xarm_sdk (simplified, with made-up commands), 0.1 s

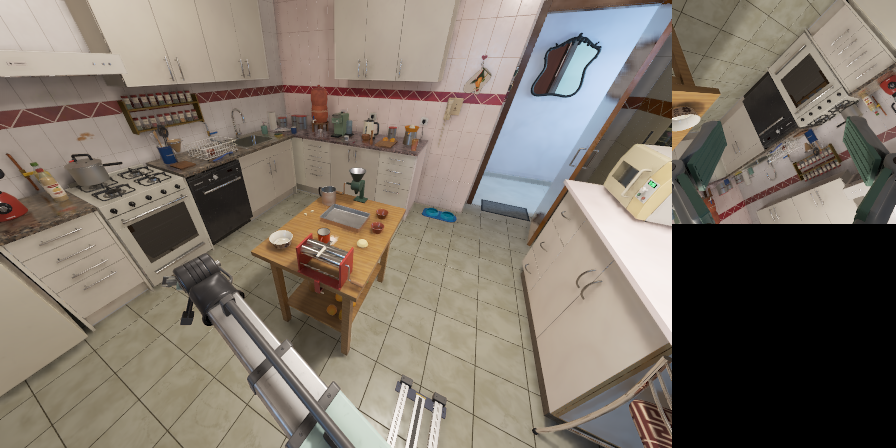R 213 791 395, 15 72 -68, -72 55 43, 96. Base. Camera 31 212 913, 72 39 -58, 48 -88 0
arm.set_servo_cartesian([212.6, 790.6, 394.6, 147.9, 36.6, -148.3])
arm.set_gripper_position(850)
base.move(0.0, 0.0, 0.0)

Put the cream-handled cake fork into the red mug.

arm.set_servo_cartesian([213.2, 790.6, 394.5, 147.8, 36.6, -148.3])
base.move(55.6, 0.0, 0.0)
